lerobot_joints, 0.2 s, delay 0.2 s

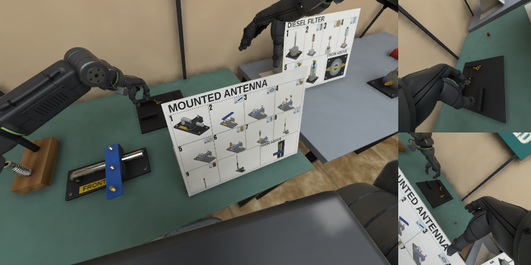R joints 141 71 -110 120 -77 72 -154, 440 -242 320, 0 0 -100, 91 42 0, 81, tips 13 -10 103, 18 89 104, 3 90 105, -11 90 102, -24 88 86. L joints 75 38 -71 97 70 -65 16, 571 83 126, -1 0 -100, -75 66 1, 27, tips 13 -20 105, 20 -59 106, 5 -60 105, -8 -33 56, -18 -32 50. Torso joints 712. Base. Head -14 55. Camera 124 -18 511, 56 -14 -82, -24 -97 0
{"right_j1.pos": 140.6, "right_j2.pos": 70.7, "right_j3.pos": -110.1, "right_j4.pos": 120.0, "right_j5.pos": -77.4, "right_j6.pos": 72.2, "right_j7.pos": -154.3, "right_grip.pos": 100, "right_thumb_x.pos": 12.6, "right_thumb_y.pos": -10.4, "right_thumb_z.pos": 103.3, "right_index_x.pos": 17.8, "right_index_y.pos": 89.0, "right_index_z.pos": 104.3, "right_middle_x.pos": 3.3, "right_middle_y.pos": 89.6, "right_middle_z.pos": 105.3, "right_ring_x.pos": -10.5, "right_ring_y.pos": 89.9, "right_ring_z.pos": 102.2, "right_little_x.pos": -23.7, "right_little_y.pos": 87.9, "right_little_z.pos": 85.8, "left_j1.pos": 75.4, "left_j2.pos": 38.5, "left_j3.pos": -71.4, "left_j4.pos": 97.4, "left_j5.pos": 70.3, "left_j6.pos": -65.1, "left_j7.pos": 16.2, "left_grip.pos": 34, "left_thumb_x.pos": 12.9, "left_thumb_y.pos": -19.7, "left_thumb_z.pos": 104.6, "left_index_x.pos": 19.9, "left_index_y.pos": -59.0, "left_index_z.pos": 105.8, "left_middle_x.pos": 5.0, "left_middle_y.pos": -60.0, "left_middle_z.pos": 105.4, "left_ring_x.pos": -8.0, "left_ring_y.pos": -33.4, "left_ring_z.pos": 55.7, "left_little_x.pos": -17.8, "left_little_y.pos": -32.5, "left_little_z.pos": 49.9, "t1.pos": 711.7, "forward.pos": 0.0, "left.pos": 0.0, "turn_left.pos": 0.0, "pan.pos": -13.9, "tilt.pos": 54.9}

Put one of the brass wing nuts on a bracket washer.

{"right_j1.pos": 140.7, "right_j2.pos": 70.7, "right_j3.pos": -110.1, "right_j4.pos": 120.0, "right_j5.pos": -77.3, "right_j6.pos": 72.2, "right_j7.pos": -154.3, "right_grip.pos": 100, "right_thumb_x.pos": 12.5, "right_thumb_y.pos": -10.3, "right_thumb_z.pos": 103.3, "right_index_x.pos": 17.8, "right_index_y.pos": 89.0, "right_index_z.pos": 104.3, "right_middle_x.pos": 3.3, "right_middle_y.pos": 89.6, "right_middle_z.pos": 105.3, "right_ring_x.pos": -10.6, "right_ring_y.pos": 89.9, "right_ring_z.pos": 102.2, "right_little_x.pos": -23.7, "right_little_y.pos": 87.8, "right_little_z.pos": 85.8, "left_j1.pos": 76.3, "left_j2.pos": 20.9, "left_j3.pos": -74.2, "left_j4.pos": 72.6, "left_j5.pos": 57.5, "left_j6.pos": -62.7, "left_j7.pos": 28.3, "left_grip.pos": 19, "left_thumb_x.pos": 12.9, "left_thumb_y.pos": -24.7, "left_thumb_z.pos": 103.7, "left_index_x.pos": 19.9, "left_index_y.pos": -55.6, "left_index_z.pos": 104.9, "left_middle_x.pos": 5.0, "left_middle_y.pos": -55.9, "left_middle_z.pos": 104.5, "left_ring_x.pos": -8.6, "left_ring_y.pos": -33.4, "left_ring_z.pos": 54.5, "left_little_x.pos": -17.8, "left_little_y.pos": -33.5, "left_little_z.pos": 49.9, "t1.pos": 711.7, "forward.pos": 0.0, "left.pos": 0.0, "turn_left.pos": 0.0, "pan.pos": -13.9, "tilt.pos": 54.9}
